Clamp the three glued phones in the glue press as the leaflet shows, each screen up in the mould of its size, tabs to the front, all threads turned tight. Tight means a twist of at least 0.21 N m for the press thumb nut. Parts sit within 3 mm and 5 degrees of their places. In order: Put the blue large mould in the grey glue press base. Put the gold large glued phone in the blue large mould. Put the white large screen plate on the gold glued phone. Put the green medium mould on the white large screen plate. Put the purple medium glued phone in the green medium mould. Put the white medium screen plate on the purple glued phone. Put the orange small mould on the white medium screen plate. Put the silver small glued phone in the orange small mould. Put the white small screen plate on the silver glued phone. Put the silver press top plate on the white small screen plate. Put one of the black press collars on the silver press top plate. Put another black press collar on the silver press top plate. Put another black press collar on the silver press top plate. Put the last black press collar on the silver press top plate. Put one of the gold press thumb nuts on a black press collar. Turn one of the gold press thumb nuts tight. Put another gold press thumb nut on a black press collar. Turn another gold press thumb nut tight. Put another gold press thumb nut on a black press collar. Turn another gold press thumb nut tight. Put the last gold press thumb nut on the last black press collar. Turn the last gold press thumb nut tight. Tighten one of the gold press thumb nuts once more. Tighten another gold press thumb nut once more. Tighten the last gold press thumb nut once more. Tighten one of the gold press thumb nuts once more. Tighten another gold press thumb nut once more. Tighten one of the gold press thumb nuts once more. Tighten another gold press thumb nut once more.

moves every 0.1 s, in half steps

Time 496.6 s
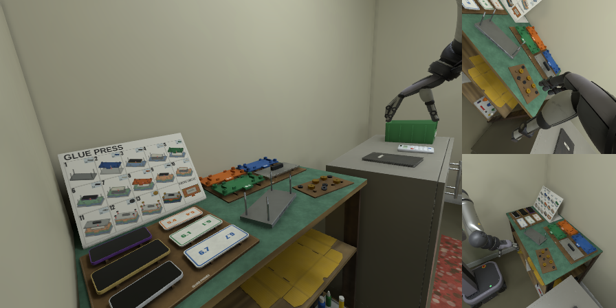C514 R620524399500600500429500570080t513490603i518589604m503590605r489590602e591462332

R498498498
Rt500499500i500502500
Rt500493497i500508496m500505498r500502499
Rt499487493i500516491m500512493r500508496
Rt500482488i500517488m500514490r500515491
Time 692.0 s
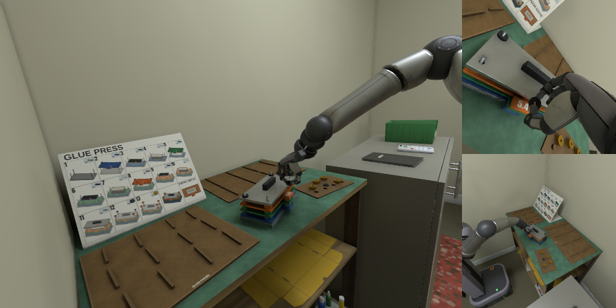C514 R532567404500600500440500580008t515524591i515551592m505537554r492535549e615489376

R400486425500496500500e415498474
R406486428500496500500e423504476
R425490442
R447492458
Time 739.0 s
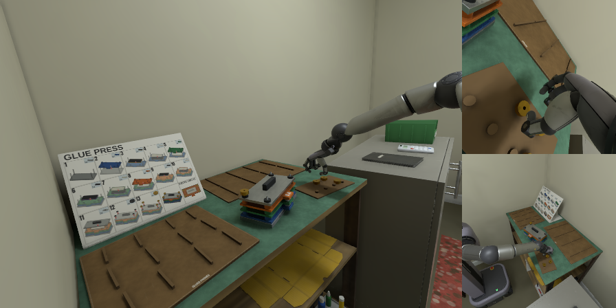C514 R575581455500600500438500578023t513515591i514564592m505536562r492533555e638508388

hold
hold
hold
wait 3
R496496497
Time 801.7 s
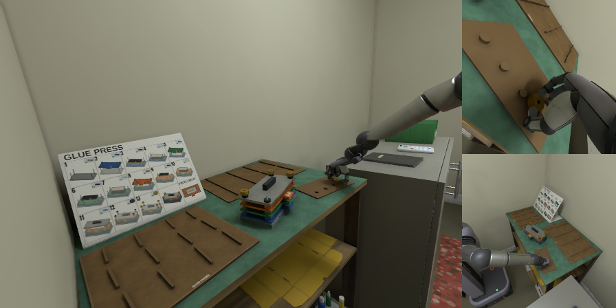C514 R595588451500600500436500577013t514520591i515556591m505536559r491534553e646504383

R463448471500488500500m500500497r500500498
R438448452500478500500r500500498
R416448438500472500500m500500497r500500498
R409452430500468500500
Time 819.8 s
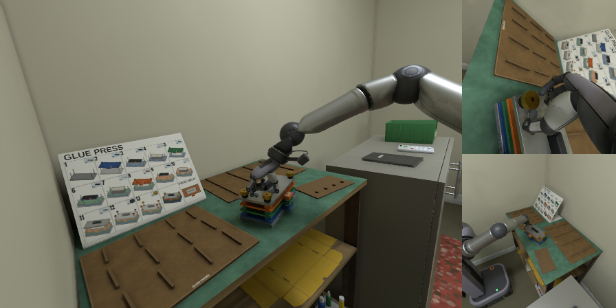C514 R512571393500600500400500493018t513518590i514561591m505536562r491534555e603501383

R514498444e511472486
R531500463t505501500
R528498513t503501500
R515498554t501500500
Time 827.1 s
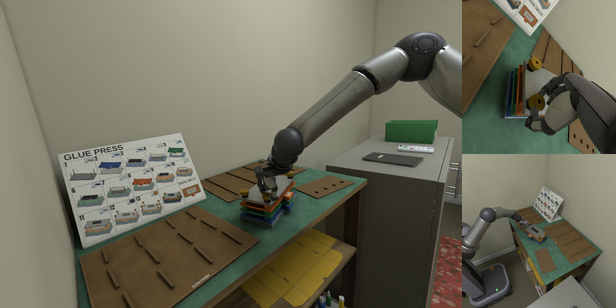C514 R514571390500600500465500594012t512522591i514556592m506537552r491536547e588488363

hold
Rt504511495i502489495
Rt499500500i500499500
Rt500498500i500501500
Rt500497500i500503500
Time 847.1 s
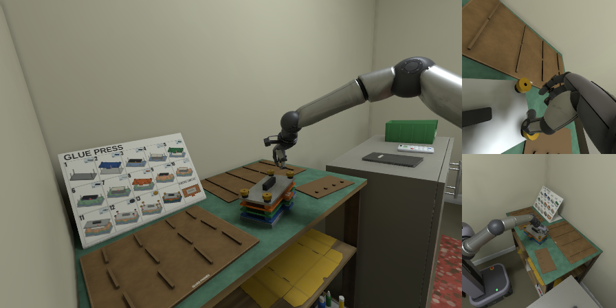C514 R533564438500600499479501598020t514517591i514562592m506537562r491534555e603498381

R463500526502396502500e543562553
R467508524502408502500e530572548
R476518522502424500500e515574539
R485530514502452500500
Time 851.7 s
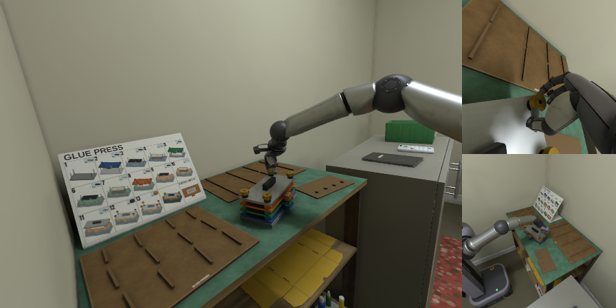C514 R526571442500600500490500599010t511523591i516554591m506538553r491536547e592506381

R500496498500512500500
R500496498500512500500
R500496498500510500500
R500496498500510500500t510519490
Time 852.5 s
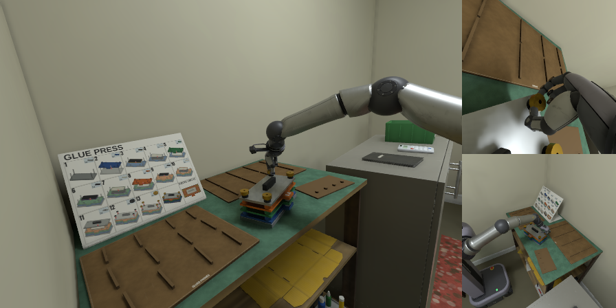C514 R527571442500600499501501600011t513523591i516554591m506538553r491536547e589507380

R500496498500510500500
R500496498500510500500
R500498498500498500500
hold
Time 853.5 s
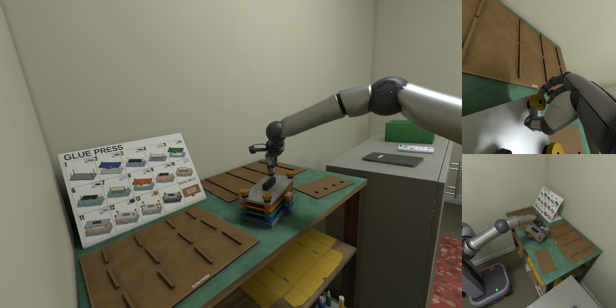C514 R526571442500600500503500600011t513522591i516555592m506538553r491536547e588507380

Rt500497500i500502500
Rt501496500i500502500
Rt500494499i499505499m500500501r500499501
Rt501495499i499505499m500499505r500499504
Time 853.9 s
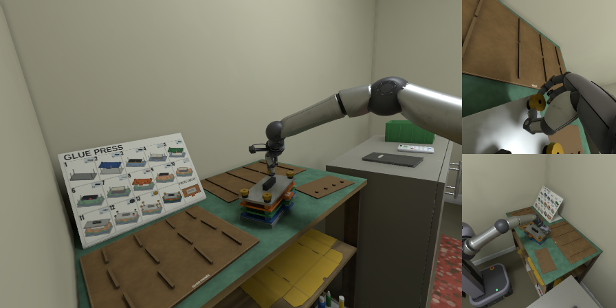C514 R527571442500600500503500600018t513518591i515558592m506538553r491536547e588507380

Rt501499500i499504500r500498505
Rt501501500i499501500m500500505r500498506
Rm500500505r500499504
R501490496r500500503
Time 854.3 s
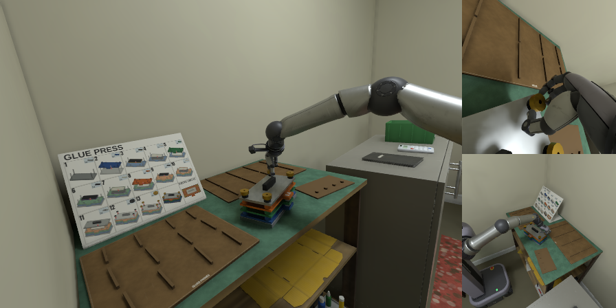C514 R527571442500600500504500600020t514516591i514562591m506537558r491534553e588507380

R499470494500498500500m500499503
R496456479500488500500
R486458445502464500500
R476470408500442500500
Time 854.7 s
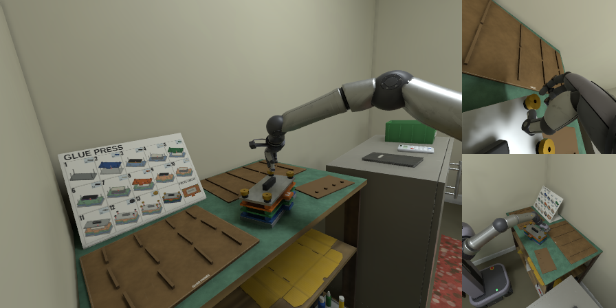C514 R526566439500600500496500600019t514517591i514562591m506536562r491534555e591502378

R471484383500426500500e555444488
R468492374500420500500e554458494
R469498372500418500500e549470499
R467498372500418500500e540482501
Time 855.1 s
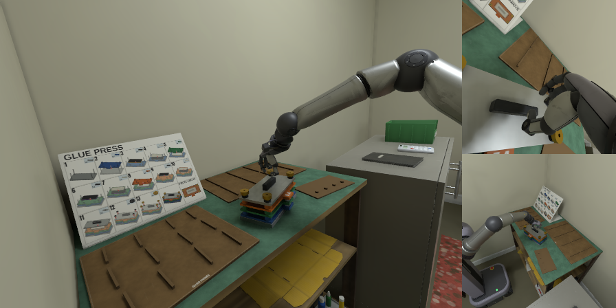C514 R520564418500600500451500587019t514517591i514562591m506536562r491534555e600493376

R467498372498418500500
R470502378498420500500
R473512393500430500500
R480524419500446500500
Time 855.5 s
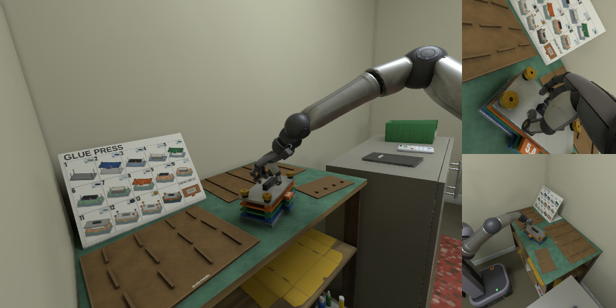C514 R515565397500600501416500554019t514517591i514562591m506536562r491534555e604493377

R488534453
R496536479498488500500
R499524494
hold
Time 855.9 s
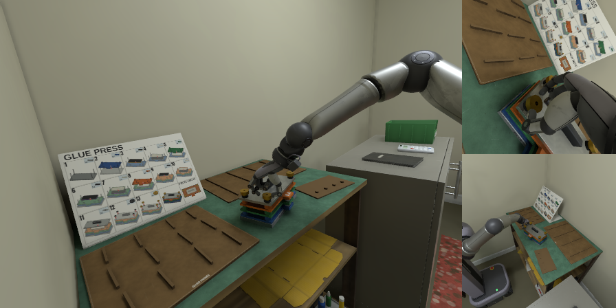C514 R514570391500600500409500542019t514517591i514562591m506536562r491534555e603495378

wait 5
R498500500
hold
hold
hold
R503500496500502500500i500495500
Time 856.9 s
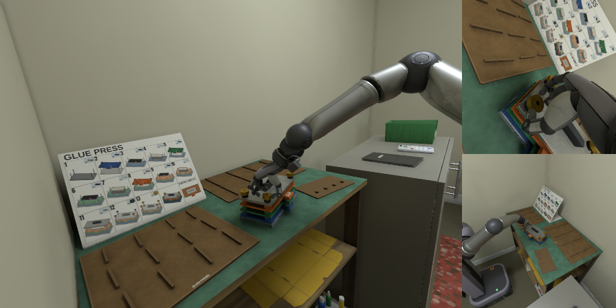C514 R513571391500600500409500542019t514517591i514561591m506536562r491534555e603495379

R505502497
R505502497500502500500
R503500496500502500500i501495500
R501498496500510500500e497496495
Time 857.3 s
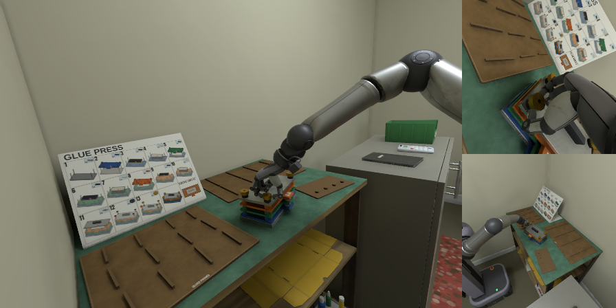C514 R514571391500600500410500544017t514517591i515556592m506536562r491534555e603494378

R500498498500516500500t500501500i500500501
R500498498502522500500t500506499i500496498
R500498498502526500500t501513496i502489494m500500498r500500498
R500498498502528500500t502519493i504483490m500500497
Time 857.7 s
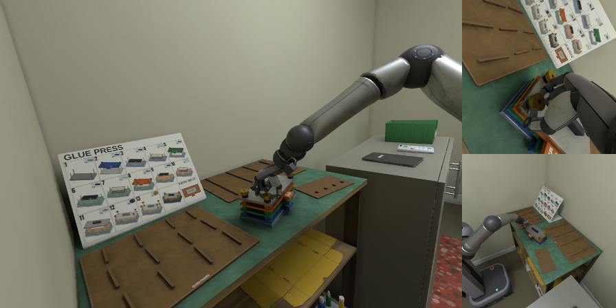C514 R514571391500600500416500554013t513520590i515555591m506536562r491534555e600492375

R500498498500528500500t503519493i504483490r500500498
R500496498500528500500t504520492i504481490m500500497r500500498
R502496498500528500500m500500497r500500498
R500496498500530500500i504481489r500500498
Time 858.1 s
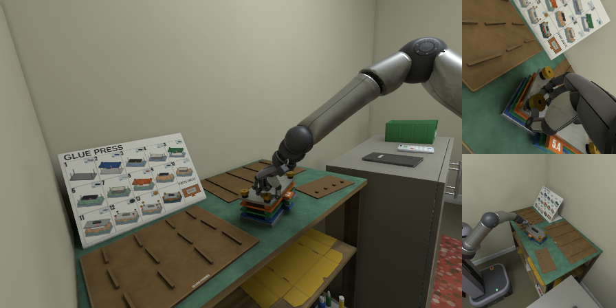C514 R514571391500600500426500567011t511522590i515554591m506536558r491534552e597489371

R502498498500528500500m500500497r500500498
R500498498500524500500
R500498500502516500500t507519491m500500498r500501498
R500498500502512500500
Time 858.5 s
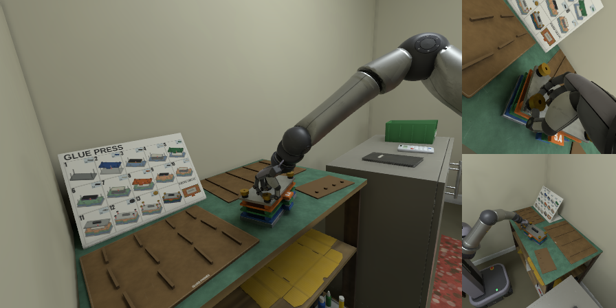C514 R514571390500600500437500577010t510522591i516554591m506536555r491535549e594488367

R502498500500510500500t507519490m500501498r500501498
R500498500500512500500e496502499
R500498500500512500500
R500498500500510500500t508519490i503481489r500501499
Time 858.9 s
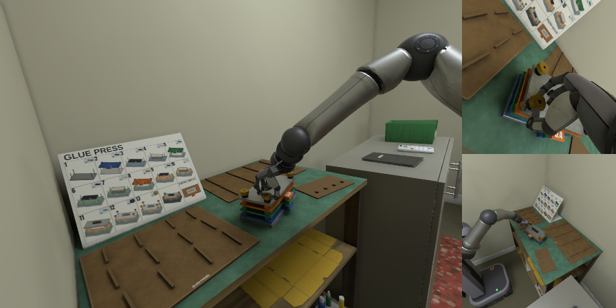C514 R514571390500600500442500581011t510522591i516554592m506537553r491535548e593488367

R500498500500510500500
R500498500500510500500
R500498500500512500500
R500498500500512500500
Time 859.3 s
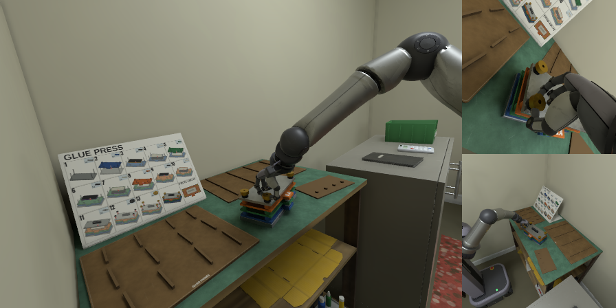C514 R514571390500600500446500584011t510522591i516554592m506537553r491536547e592488366

R500498500500512500500
R500498500500510500500
R500498500500510500500
R500498500500512500500t509519490
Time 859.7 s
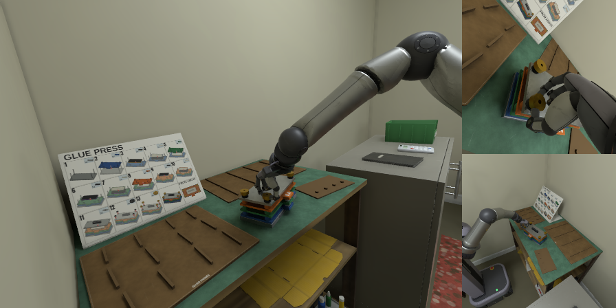C514 R514571390500600500451500587011t510522591i516554592m506537553r491536547e591488365

R500498500500512500500
R500498500502512500500
R500498498500498500500
hold
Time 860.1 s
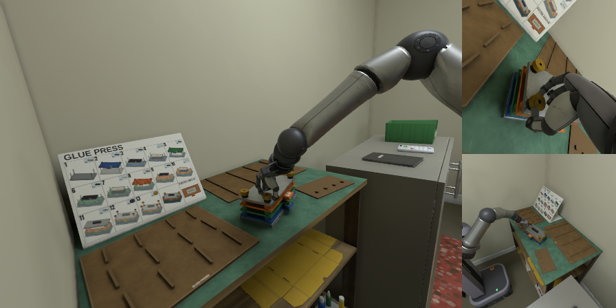C514 R514571390500600500453500588011t511522591i516554592m506537553r491536547e590488364

hold
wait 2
Rt505512495i501489495
R500500498t500501500i500498500
Rt500499500i500501500
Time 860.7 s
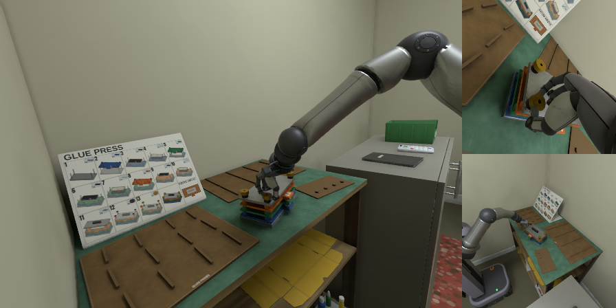C514 R514571390500600500451500587011t511522591i515555592m506537553r491536547e591488364

Rt500497500i500502500
Rt501496499i500502499
R500500500500500500500t501494501i499505500m500500502r500499502
Rt502495499i499505499m500500505r500499504
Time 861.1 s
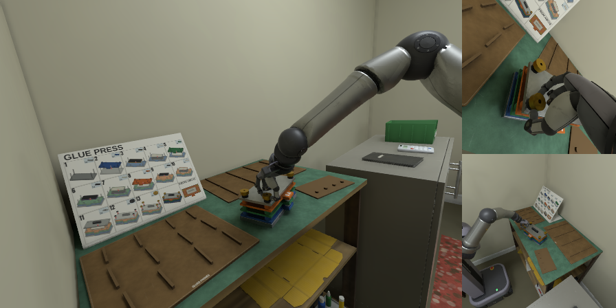C514 R514571390500600500452500588018t511518591i515559592m506537553r491536548e591488364

Rt502499500m500498506r500499504
Rt502501499i499501499m500499506r500499505
Ri499500500m500500505
R498490498r500499503
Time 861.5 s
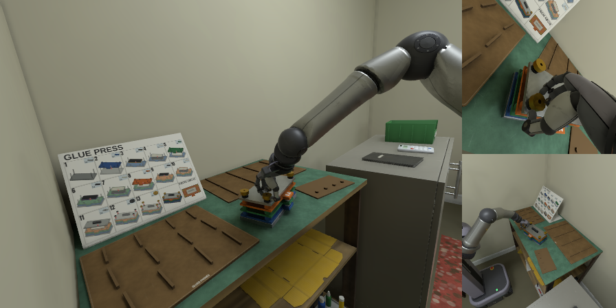C514 R514571391500600500452500588020t513516590i514562591m506536560r491534553e591488364

R498470498
R489456506500488500500
R468456520500462500500r500500501
R444468537500434500500
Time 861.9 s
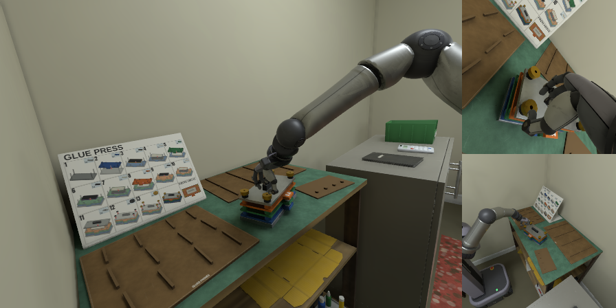C514 R512565392500600500445500583020t513517590i514562591m506537562r491534555e593488366

R428482550500416500500e509580585
R432500550502418500500e499594583
R450520542502436500500
R469534525502460502500
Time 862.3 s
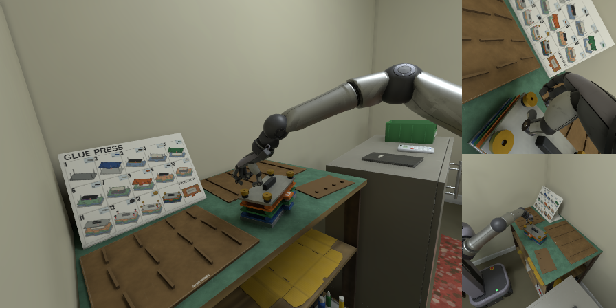C514 R501564400501600500413501549020t513517590i514562591m506537562r491534555e593502379

R484540509502480502500
R494532501
R498520498
hold
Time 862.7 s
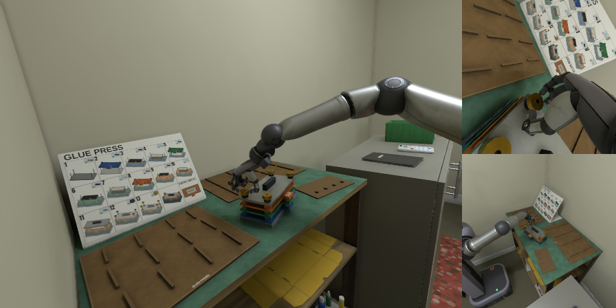C514 R499571401500600500409500542020t513517590i514562591m506537562r491534555e592507382

hold
hold
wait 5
R501498496500502500500t501505500i501495500
hold
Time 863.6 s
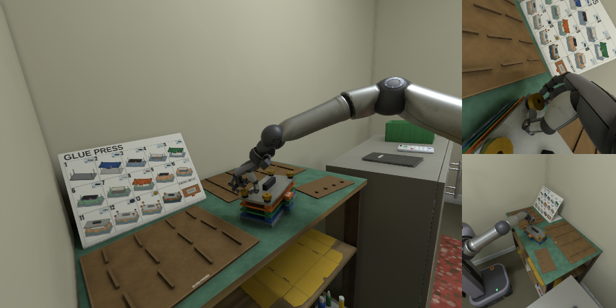C514 R499571401500600500409500542017t514519590i514560591m506537562r491534555e592507382

R501498496500502500500i501495500
R500498498500504500500t500501500i500495500
R500498498500510498500t500497500i500499500
R500498498500516498500t500505498i501493497m500500499r500500499
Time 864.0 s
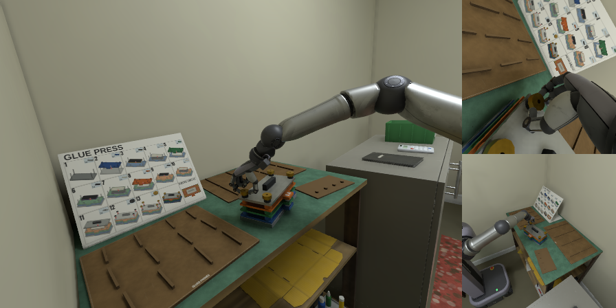C514 R499571401500600500411500546015t514519591i514557592m506537562r491534555e591506381

R500498498500522500500t501514495i502486493m500500497r500500497
R500498498500526500500t502519492i504482490
R500498498500528500500m500500497
R502498498500528500500t504520491i504480489m500500497r500500498
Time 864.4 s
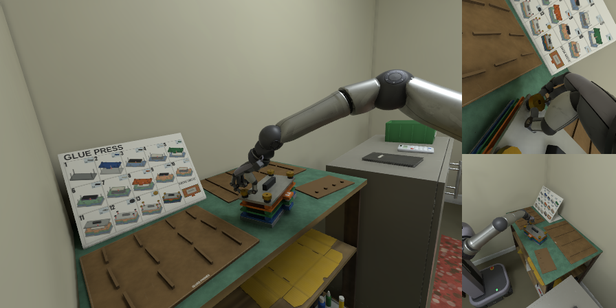C514 R498571401501600500419501559012t511521590i514555591m506537559r491534553e588503377

R502498498502528500500r500500498
R502498500502528500500m500500497r500500498e485490481
R502498498500530500500t506520490r500500498
R502500498500528500500
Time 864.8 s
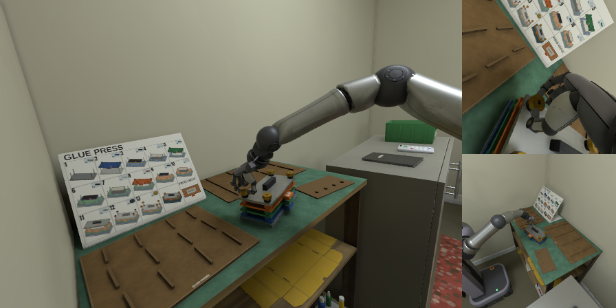C514 R498571401500600500430500571011t510522591i516555592m506537555r491534550e586501374

R502500498500524500500m500500498r500501498
R504500501500518500500
R502498498500500500500
Rt510520489m500501499r500501498
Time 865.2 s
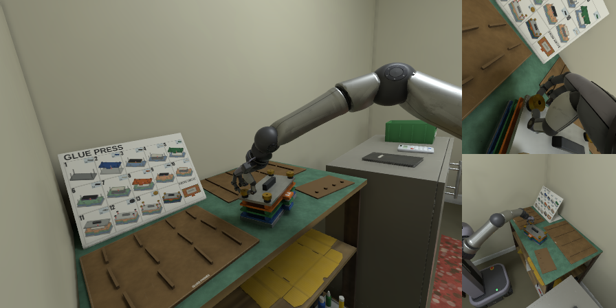C514 R498571401500600500435500576011t508522591i516555592m506537554r491535548e584500372

hold
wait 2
Rt510520490
Rt505510496i500490495
R500500500t500499500i500499500
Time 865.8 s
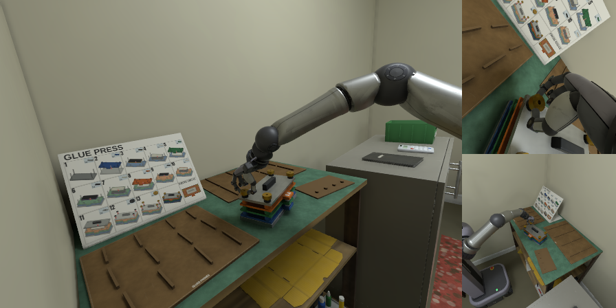C514 R498570401500600500433500574011t509522591i516556592m506538553r491536547e584500372

Rt500498500i500502500
Rt499497500i500503500
R500500498t499496501i500504500
Rt501495501i499505500m500499503r500499503
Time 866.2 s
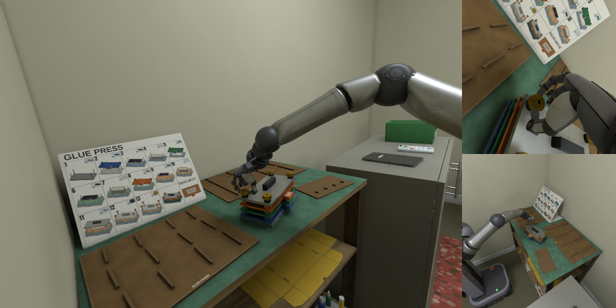C514 R498571401500600500434500575016t508519591i516558592m506538553r491536547e584500372

Rt503497499i498504499m500500505r500498505
Rt504499499m500500505r500498506
Rt504500499m500500505r500499505
Ri499500500m499499504r500500504
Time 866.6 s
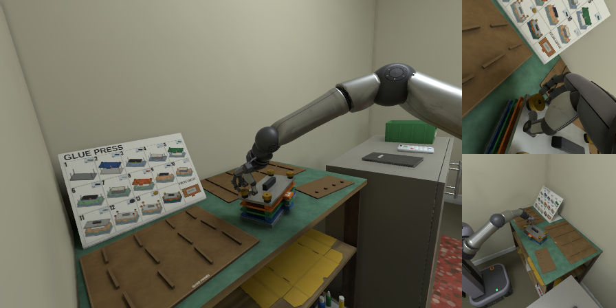C514 R498571401500600500434500575021t511516591i515562591m506537558r491534552e584500372

Rm499499503
Rm500500502
R502484500
R504464501
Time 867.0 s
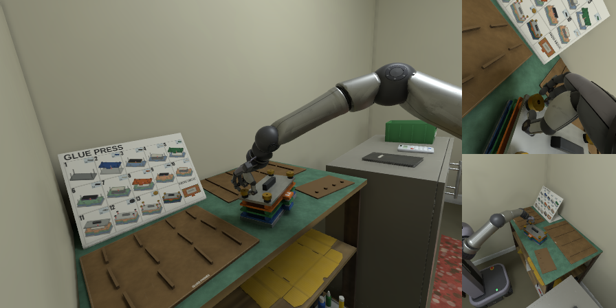C514 R499570401500600500434500575020t513516591i514562591m505537562r491534555e584500372

R527456517500498500500
R558464537500494500500
R587480559500490500500e588484543
R601490567500488500500e599492547
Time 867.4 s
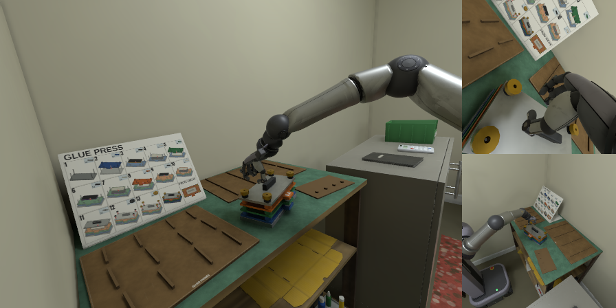C514 R507564407500600500432500573020t513516591i514562591m506537562r491534555e593496375

R607496571500488500500e603500545
R607500571500488500500e604508542
R607500571500488500500e603516537
R607500573500490500500e602524533
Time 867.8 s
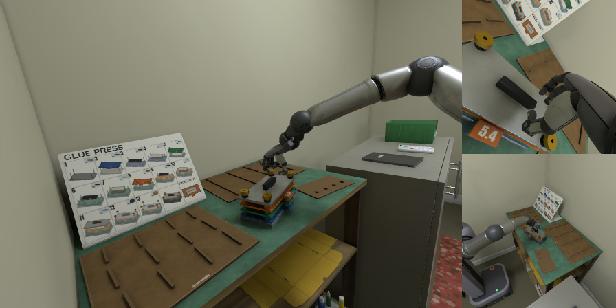C514 R528564422500600500426500567020t513516591i514562591m506537562r491534555e612497383

R598506567498490500500
R585516556498492500500
R560528538500494500500
R531536518
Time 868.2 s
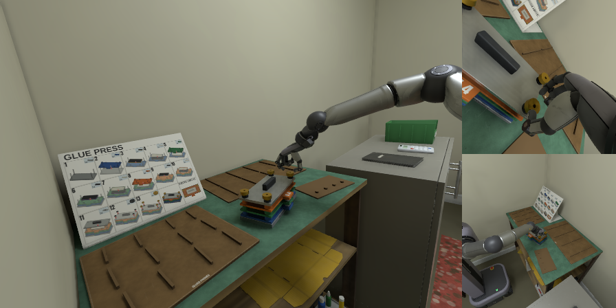C514 R542567431499600500423500563020t513516591i514562591m506537562r491534555e626503387

R509532506500498498500
R500518500
hold
hold
Rt501501500i500499500
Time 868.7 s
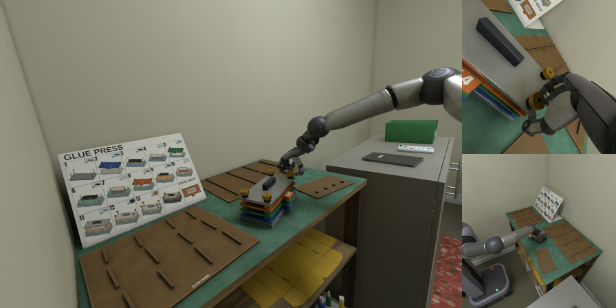C514 R543571432500600500422500563020t513516591i514562591m506537562r491534555e626504388

R498498498500502500500t501505500i500495500
R496498499500504500500
Ri501495500
R498498498502504500500t500502500i500495500
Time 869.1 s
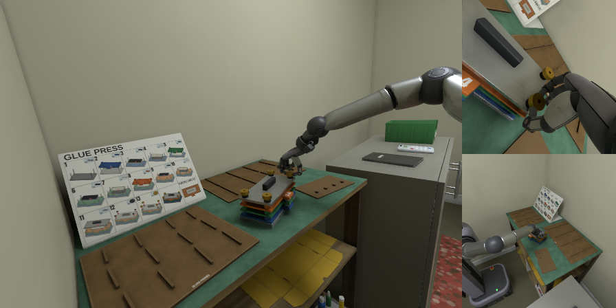C514 R542571432500600499423501564014t514520591i514557592m506537562r491534555e625504388

R498498498502508500500t500497500i501495500
R498498498502516500500t500505498i501494497m500500499r500500499
R500498498500522500500t501513495i502487493m500500497r500500498
R501498496500526500500t502520491i503483489e484482489
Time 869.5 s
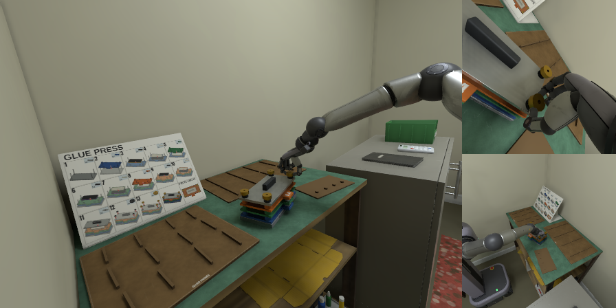C514 R542571432500600500430500571013t513521590i514556592m506537560r491534554e624501387

R501496496500528500500m500500497r500500498
R501498496502528500500t504521490i503480488m500500497r500500498
R497498495500528500500i500480488r500500498
R497498495500528500500m500500497r500500498
